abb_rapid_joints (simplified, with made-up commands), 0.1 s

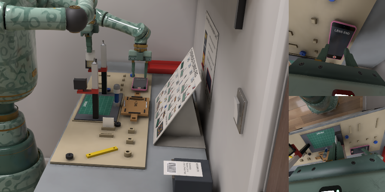R joints 94 -11 -88 87 122 -113 136, 359 134 232, 5 1 -100, 1 100 1, 2. L joints 71 37 -76 58 112 -89 -46, 575 297 65, 0 -21 -98, 100 1 0, 48. Torso joints 358. Base. Camera 656 -1549 741, -3 92 -39, 100 5 4
T_ROB_R: MoveAbsJ [93.7,-10.5,-87.6,87.3,122.2,-113.3,135.5], v10, fine, tool0;
T_ROB_R: g_MoveTo 1.9;
T_ROB_L: MoveAbsJ [71.1,37.4,-75.9,58.1,111.7,-88.8,-46.3], v10, fine, tool0;
T_ROB_L: g_MoveTo 47.7;
Set_torso [358.3];
Set_base [0.0,0.0,0.0];

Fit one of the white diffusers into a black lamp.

T_ROB_R: MoveAbsJ [93.0,-10.5,-87.8,87.0,122.0,-113.1,135.0], v30, fine, tool0;
T_ROB_R: g_MoveTo 0.0;
T_ROB_L: MoveAbsJ [71.2,37.5,-75.9,58.2,111.7,-88.9,-46.2], v10, fine, tool0;
Set_base [0.0,0.1,0.0];
